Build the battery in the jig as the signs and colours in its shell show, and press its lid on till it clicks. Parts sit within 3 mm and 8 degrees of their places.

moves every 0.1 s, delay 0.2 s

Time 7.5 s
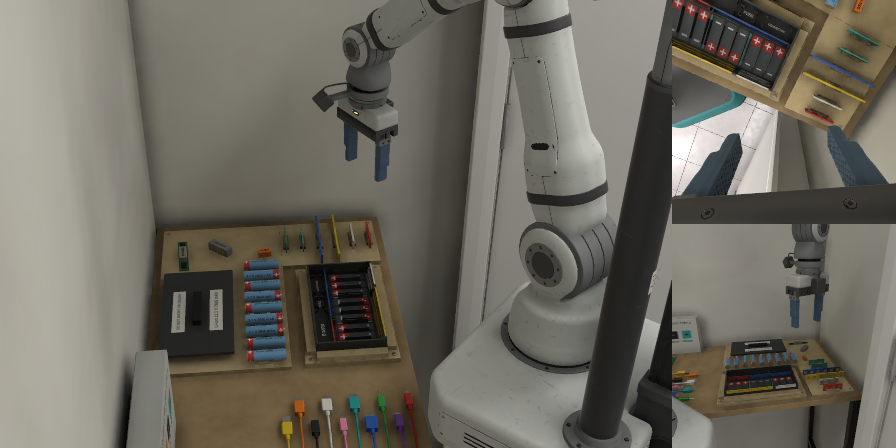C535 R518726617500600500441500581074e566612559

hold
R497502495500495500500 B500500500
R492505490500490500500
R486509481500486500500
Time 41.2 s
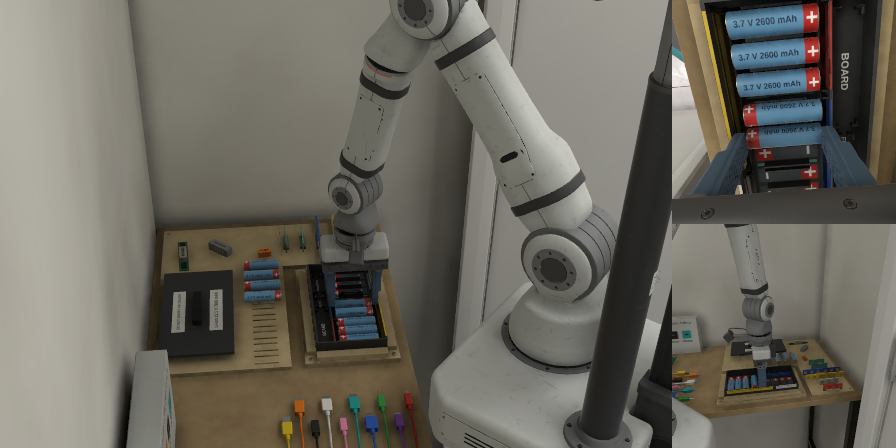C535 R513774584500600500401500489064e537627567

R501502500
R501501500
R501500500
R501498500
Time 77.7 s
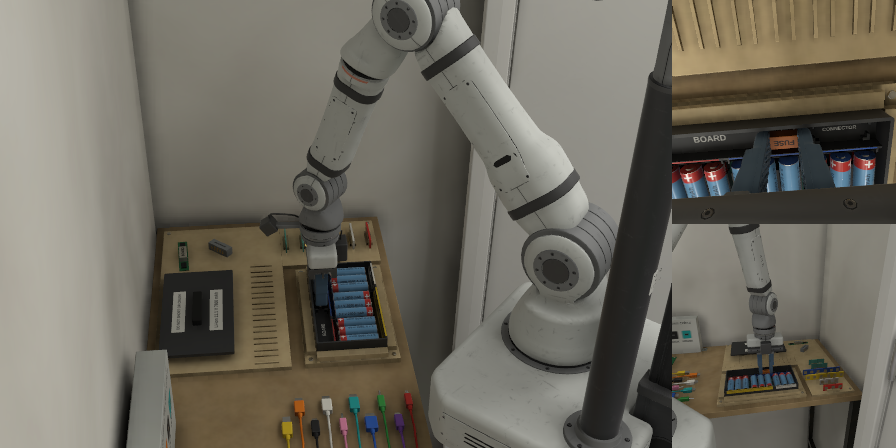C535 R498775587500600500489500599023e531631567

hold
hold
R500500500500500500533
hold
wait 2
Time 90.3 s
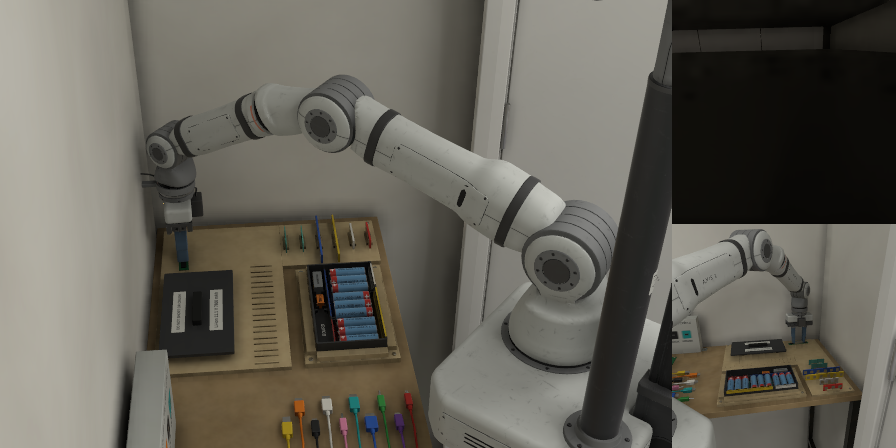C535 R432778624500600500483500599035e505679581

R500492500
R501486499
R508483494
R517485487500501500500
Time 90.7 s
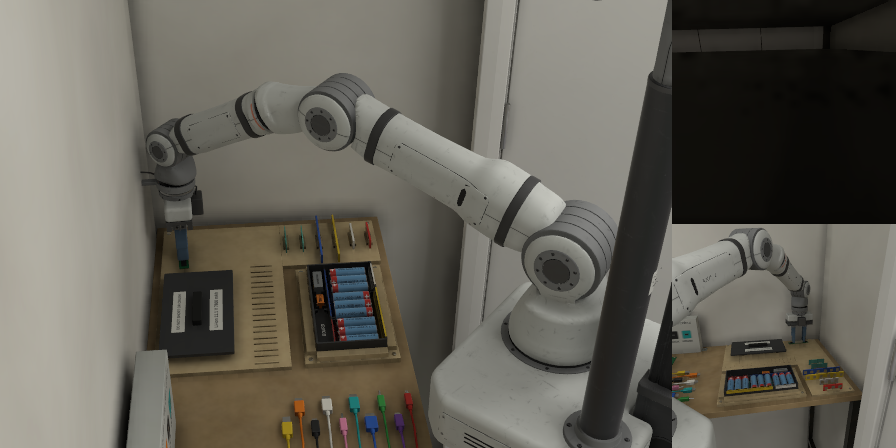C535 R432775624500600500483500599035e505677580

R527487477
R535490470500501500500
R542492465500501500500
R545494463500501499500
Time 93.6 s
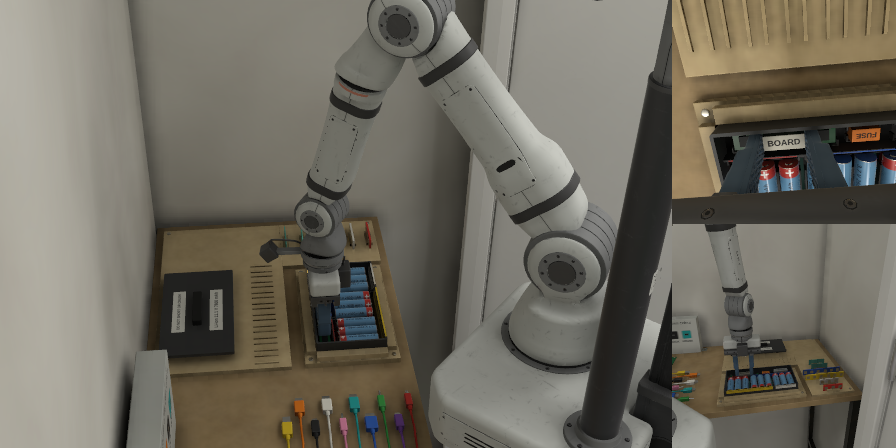C535 R500775570500600500489500599035e529629557

R500501500
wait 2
R500501500500500500510
R500501500500500500505
hold
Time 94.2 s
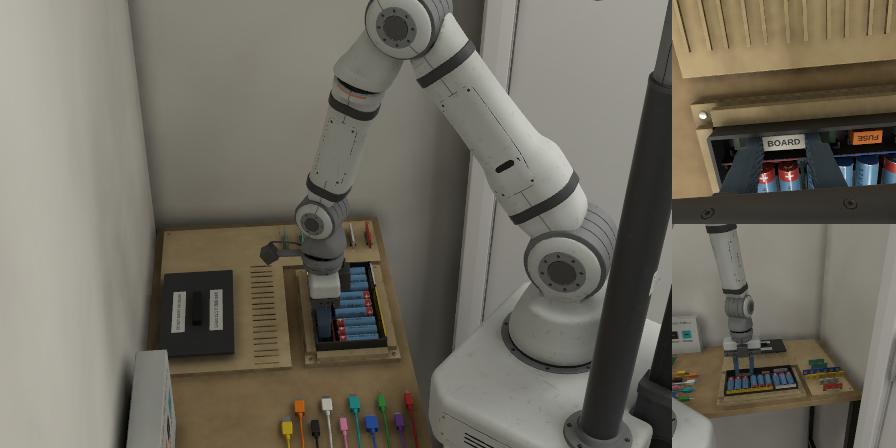C535 R500776570500600500489500599035e528629557

hold
hold
R500499500
R500498500
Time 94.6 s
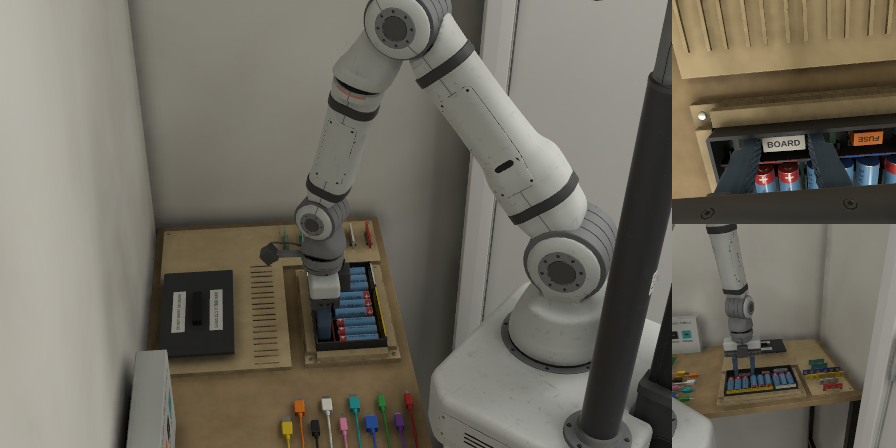C535 R500776570500600500489500599040e528629557

R500497500
R501492500
R501485500
R498483506500505500500
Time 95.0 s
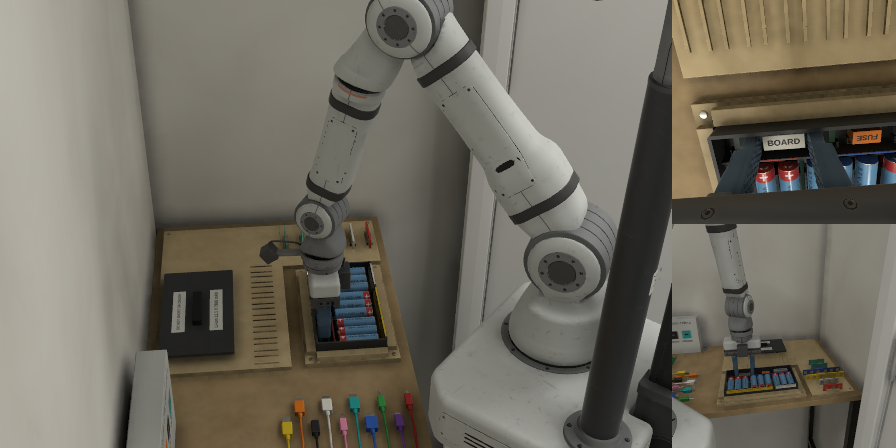C535 R500775570500600500489500599040e529628557

R495486518500514500500
R490490534500524500500
R487492546500531500500
R485495554500535500500
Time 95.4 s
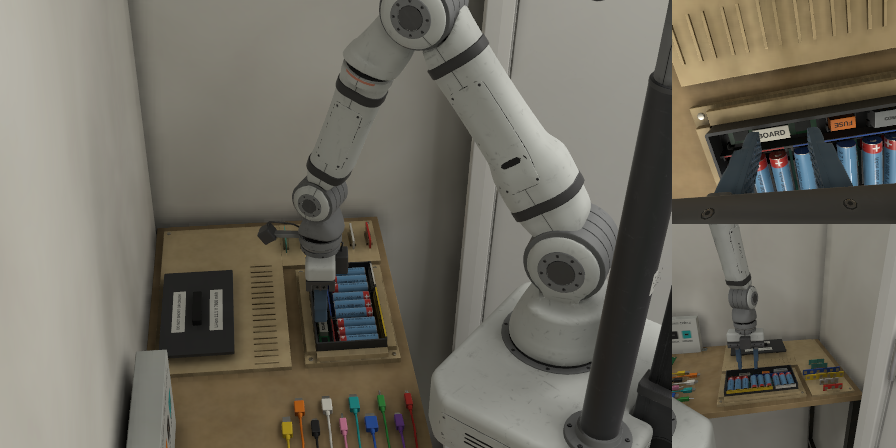C535 R498769577500600500508500600040e534626559

R483496559500537500500
R483498561500537500500
R483499561501536500500
R483500559501536500500
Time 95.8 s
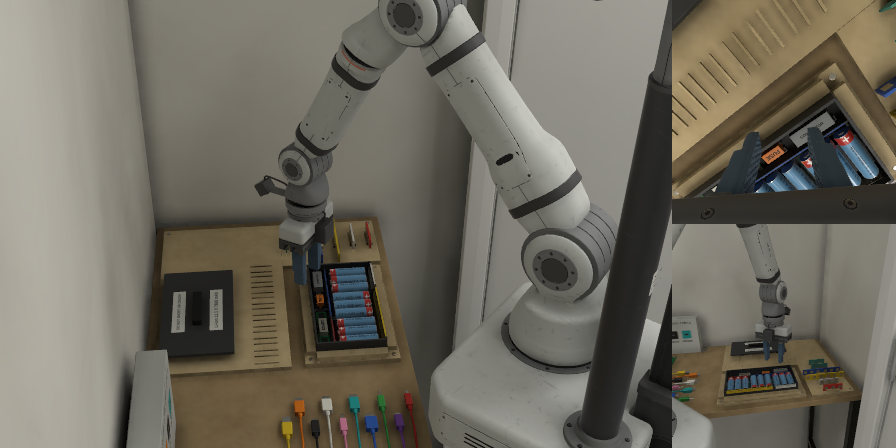C535 R490767601500600499557500582040e533631571

R483501558501536500500
R485503552500536500500
R488504543500534500500
R491504531501528500500
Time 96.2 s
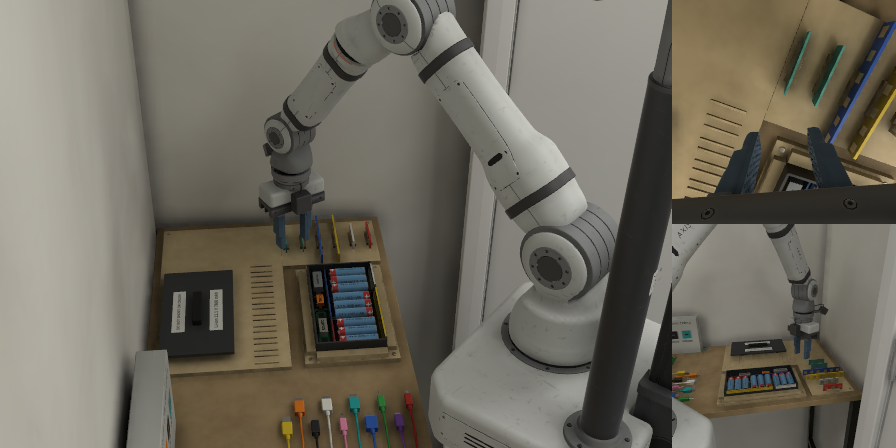C535 R483768625500600500591500542040e531641582

R494504519501521501500
R497503509501513501500
R499502503
R500500500500501500500
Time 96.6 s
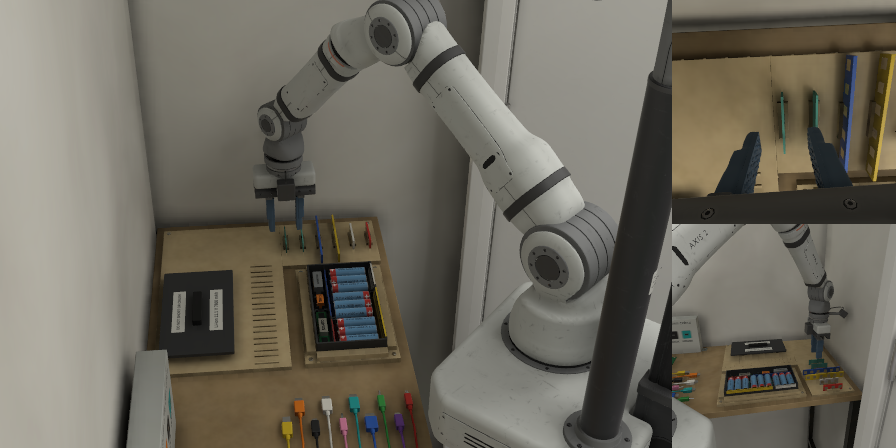C535 R480770634500600500599500511040e529646587

hold
hold
R500503500500500500476
R500507500
R500509500
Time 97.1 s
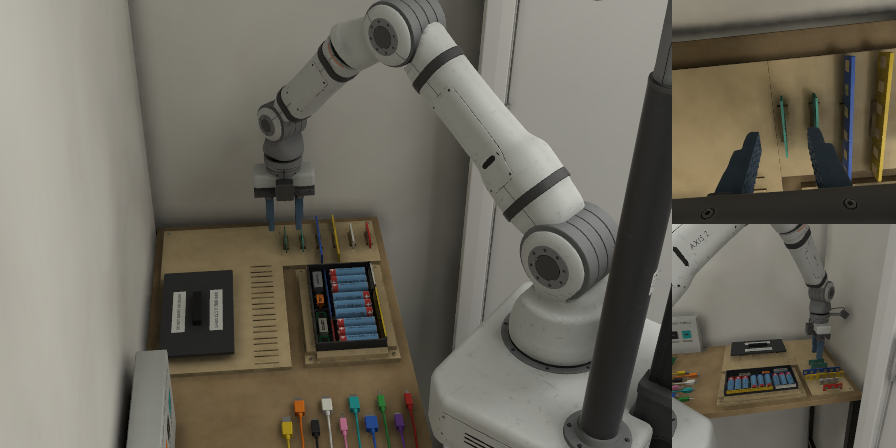C535 R480770634500600500599500510040e529647588

R500508499
R500508499
R500508500
hold
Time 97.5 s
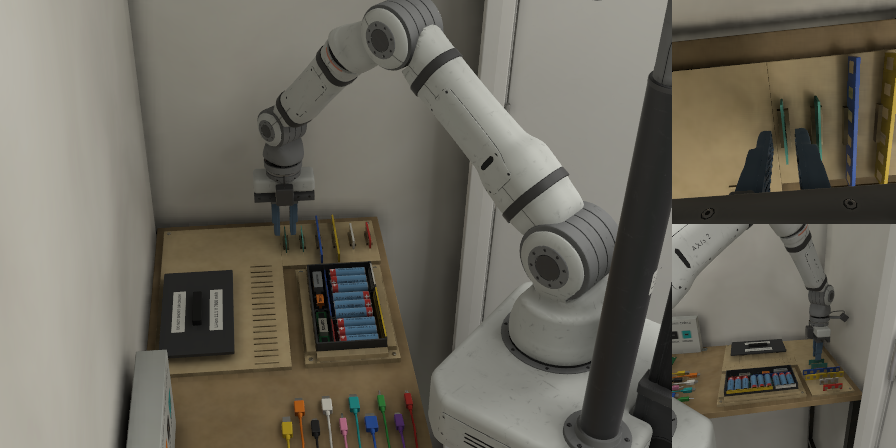C535 R480773634500600500599500510016e528649589

hold
hold
hold
R500500500500500500484
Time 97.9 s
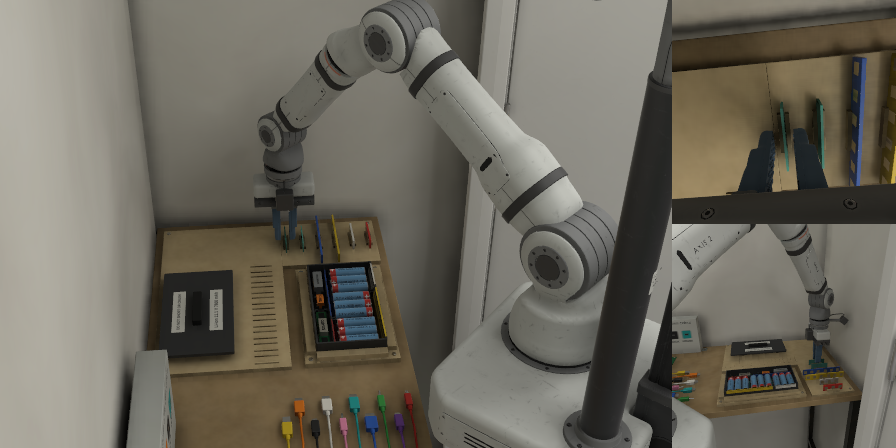C535 R480775634500600500599500510016e528650589

hold
hold
hold
hold
hold
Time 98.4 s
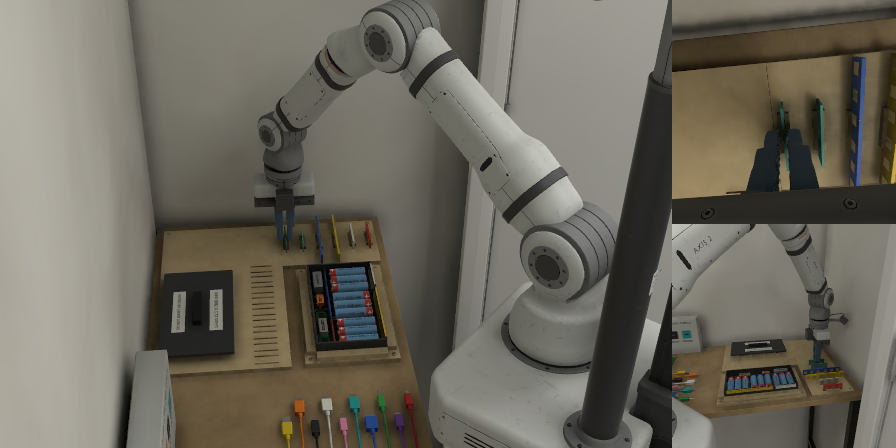C535 R480775634500600500599500510002e528650589

hold
R500496500
R500491500
R501486499
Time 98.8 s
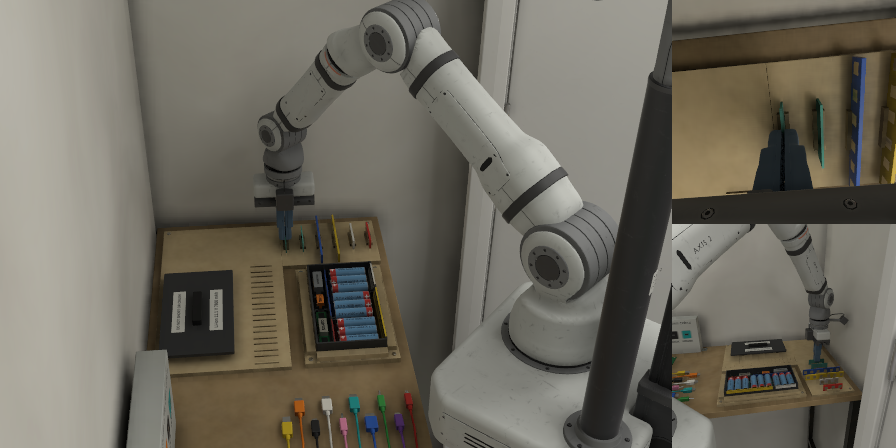C535 R480775634500600500599500510001e528649589

R501483498500498500500
R506483490500490500500
R511484479500481500500
R519487465500472500500
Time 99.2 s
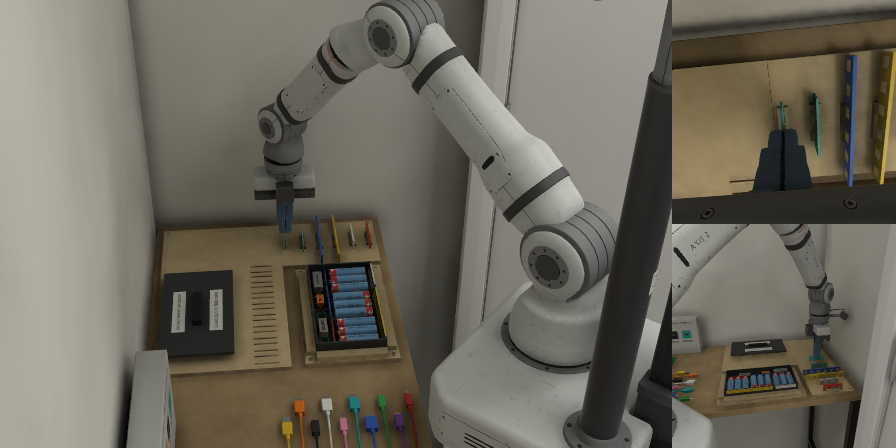C535 R480769634500600500599500513001e530645586

R524490455500467500500
R529494447500464500500
R531497444500463500500
R531499443500463499500
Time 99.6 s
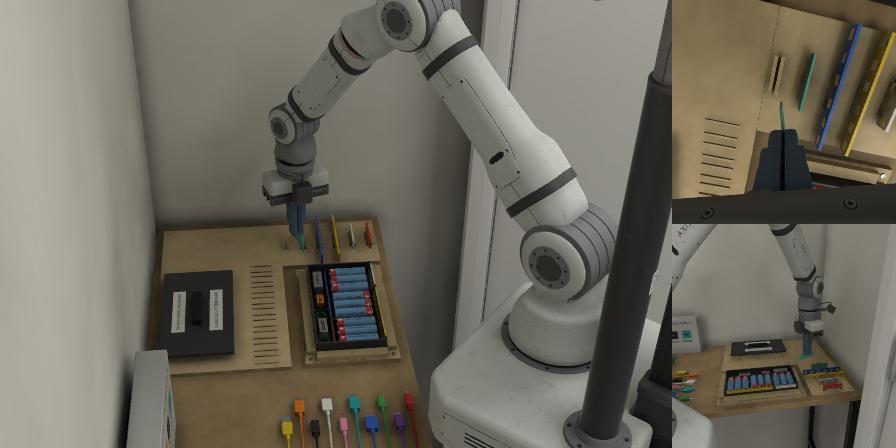C535 R489764618500600500586500552001e536633577

R531500443500464499500
R530502444500464500500
R529504446499464500500
R525505455499466499500
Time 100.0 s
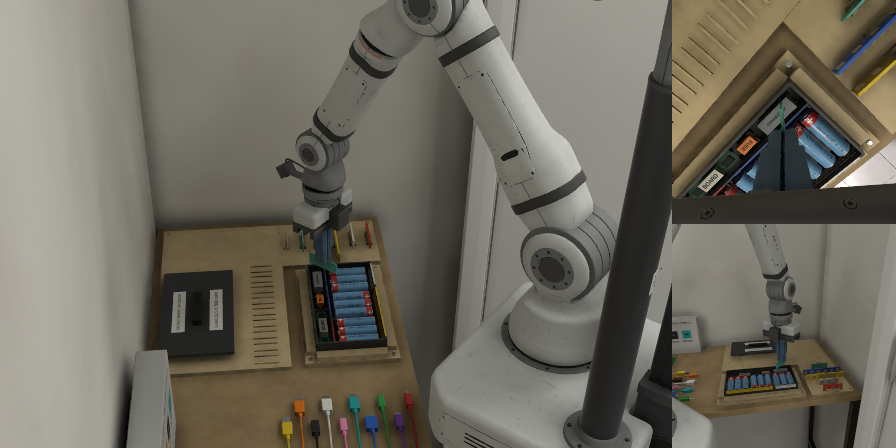C535 R503764595500600501547499588001e541623565

R519506465500469499500
R512507477500475500500
R507506487499482500500
R503504495499491500500
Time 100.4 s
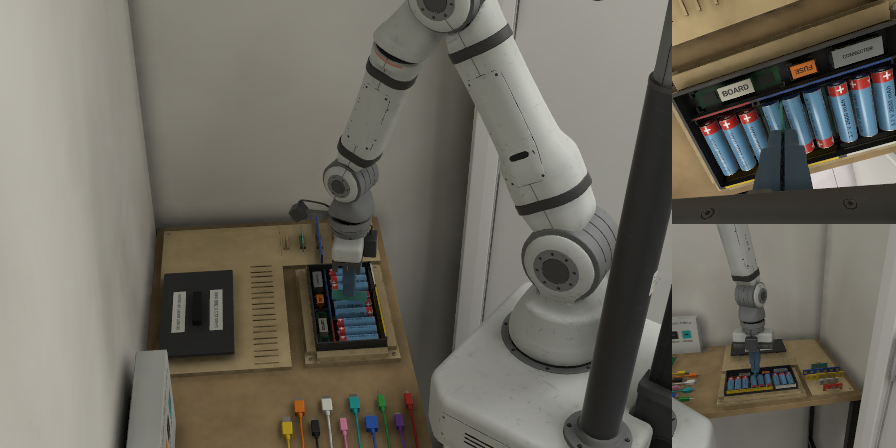C535 R512766577500600501501499600001e542621558

hold
R500500500500500500500
hold
R500500500
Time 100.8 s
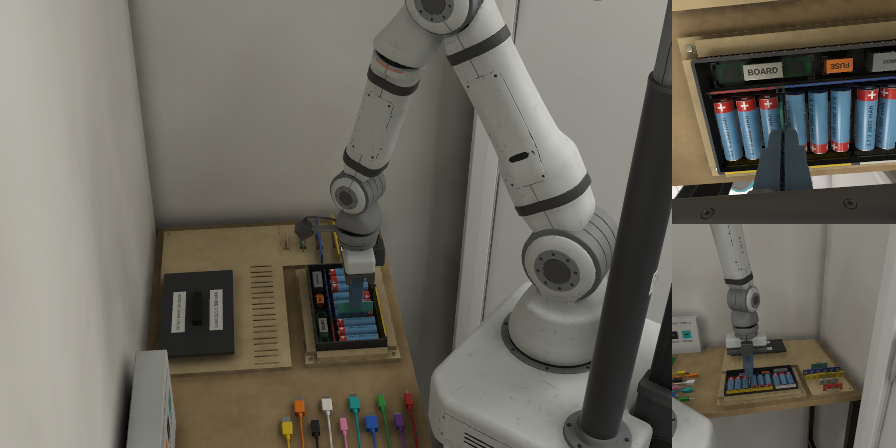C535 R514767575500600500489500599001e541621559

R500504500
R500507499
R500508499
R500507499
R500506500
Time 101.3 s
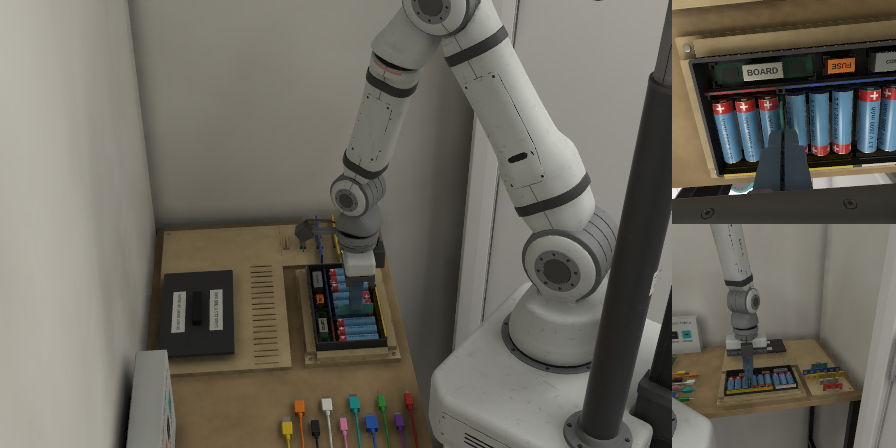C535 R514769575500600500489500599001e539622560

R500505501
R500505500
R500506500
R500507500
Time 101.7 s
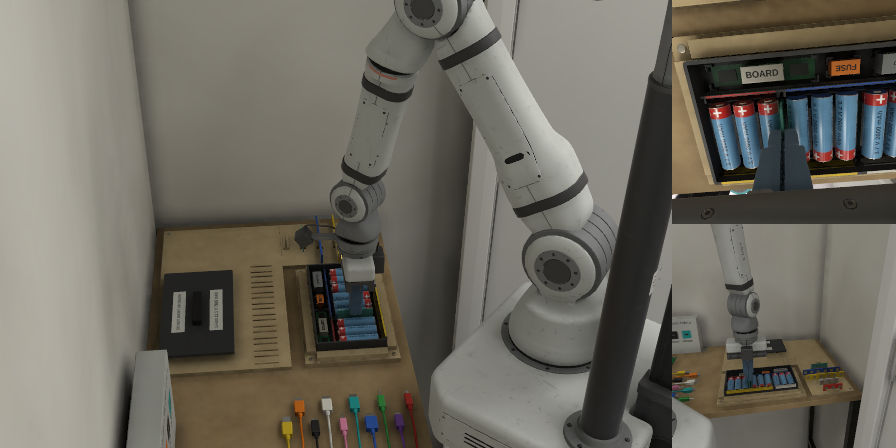C535 R513771575500600500489500599001e538623560

hold
hold
R500503500
R500499500
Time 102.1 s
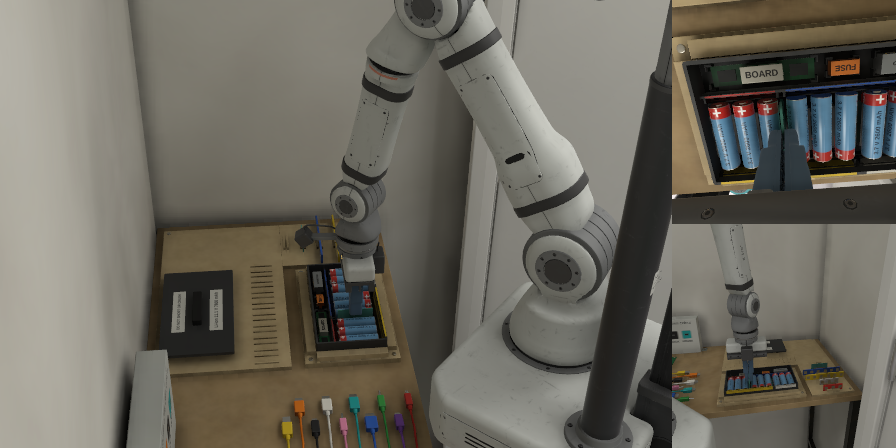C535 R513771575500600500489500599001e538624560

R500498500
hold
R500502501
R500505501
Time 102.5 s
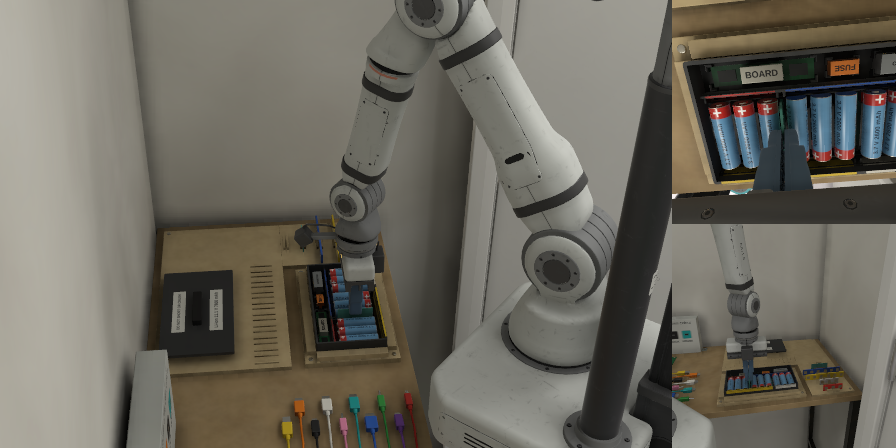C535 R513771575500600500489500599001e539623560

R500505500
R500504500
hold
hold
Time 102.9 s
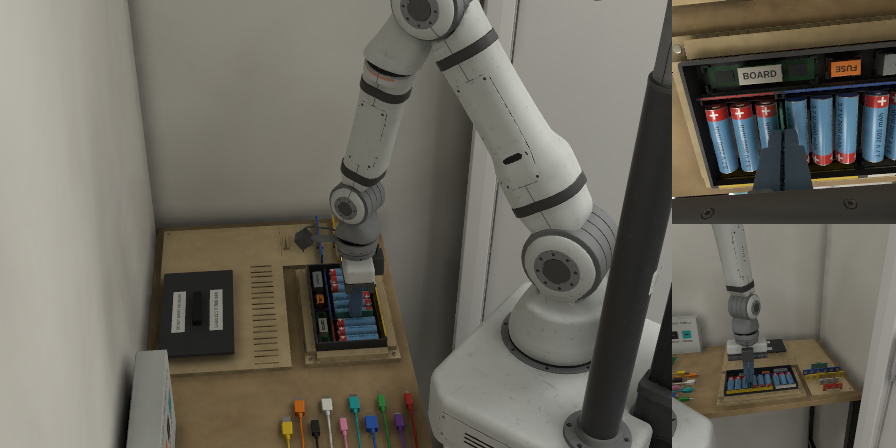C535 R513773575500600500489500599001e537625561

R500500500
hold
R500500500500500500512
hold
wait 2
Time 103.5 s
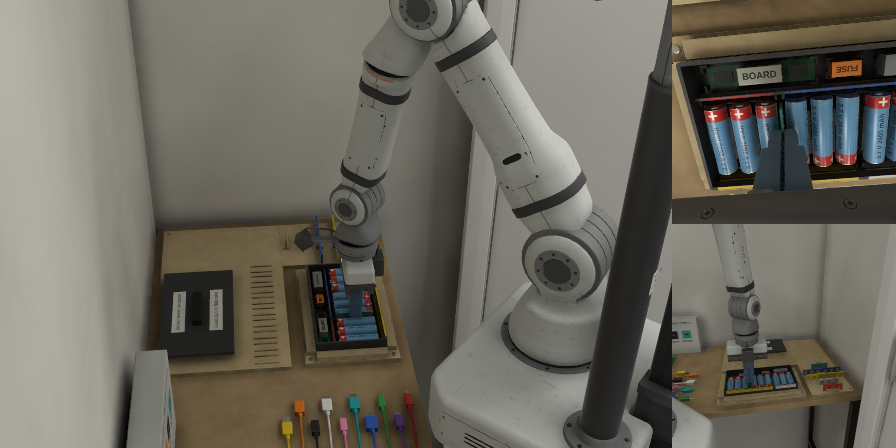C535 R513773575500600500489500599006e537625561

R500499500
R500496500
R500492501500502500500
R497490508500510500500
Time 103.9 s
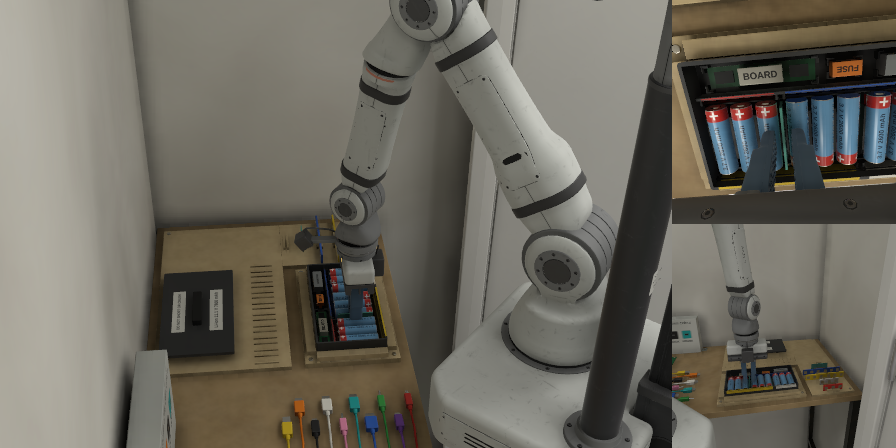C535 R513772575500600500489500599013e537624561

R493491518500519500500
R487493532500528500500
R483495543500533500500
R480496552500536500500
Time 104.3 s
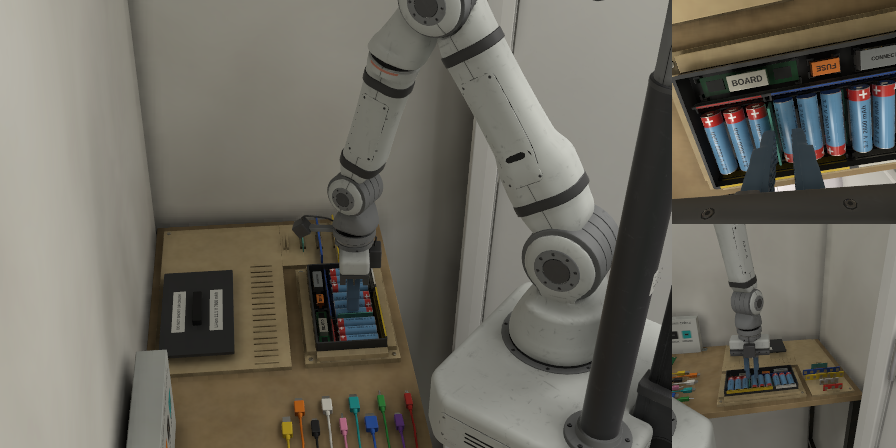C535 R511769580500600500508500600013e540623563

R478498557500537500500
R476499559500537500500
R476501560500536500500
R476502559500536500500
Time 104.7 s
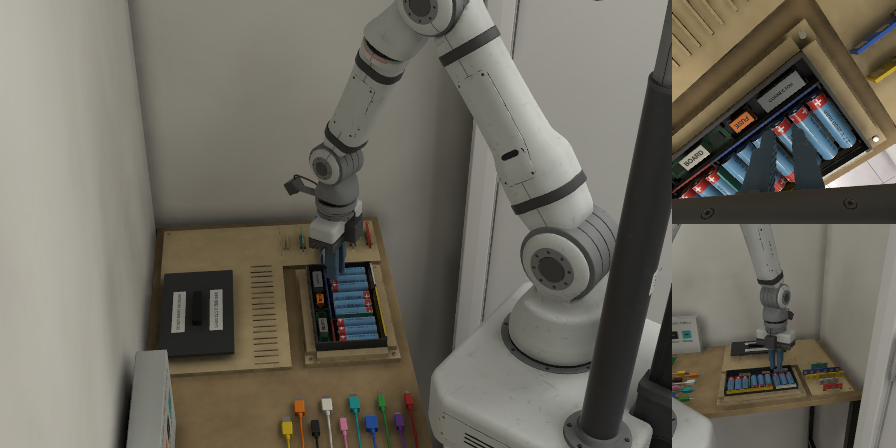C535 R502768602500600500557500582013e538629574

R478503556501536500500
R481504547501534500500
R485504536501531500500
R490505523500525500500
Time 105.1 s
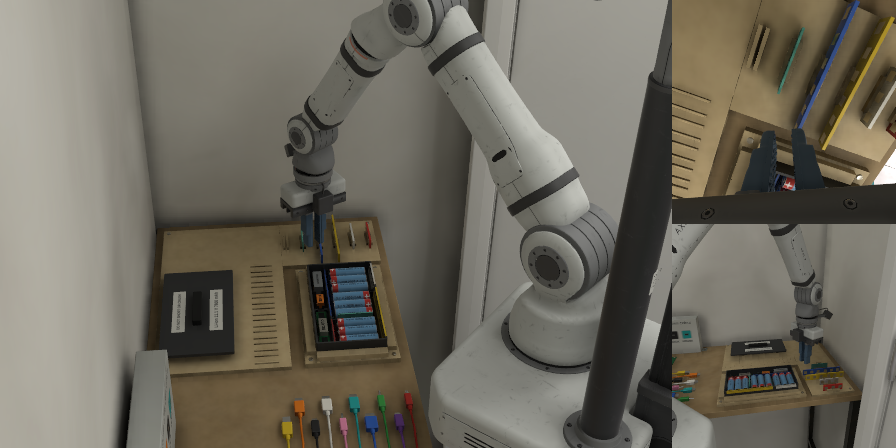C535 R492769626500600500591500542013e534640585

R495505514500518500500
R498503506501509501500
hold
hold
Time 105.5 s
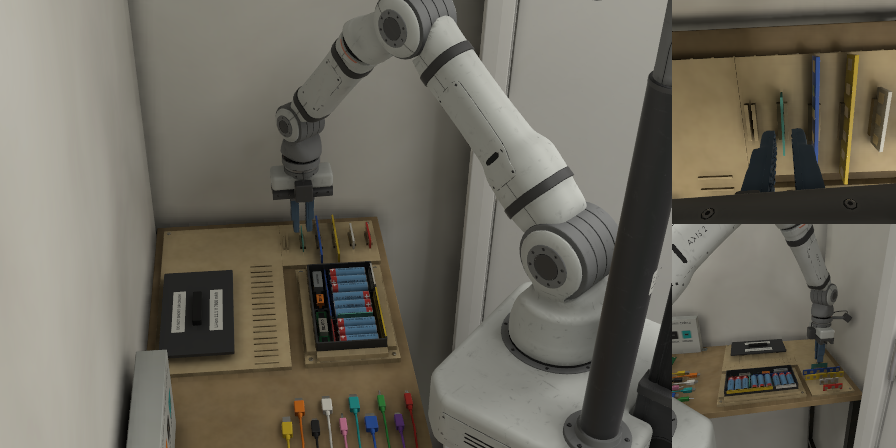C535 R488771635500600500599500511013e533644589

R500500500500500500500
R500501500500500500503
R500504500
R500508500500499500500
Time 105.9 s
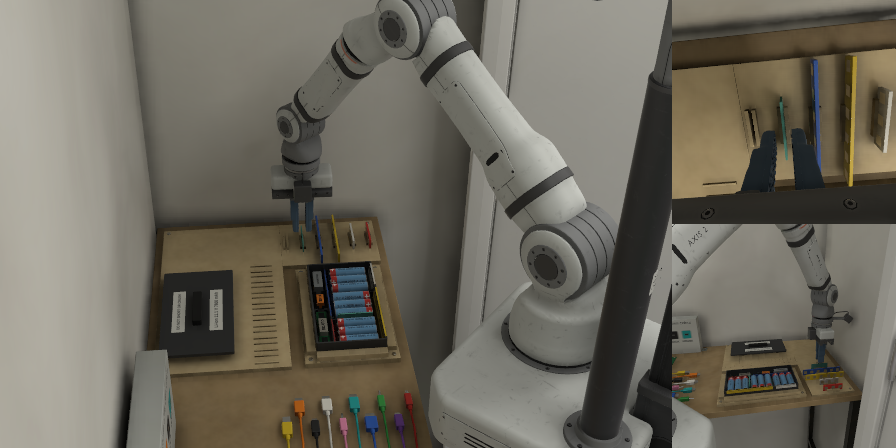C535 R488771635500600500600500510013e533644589

R500510500
R500509500
hold
R500501500
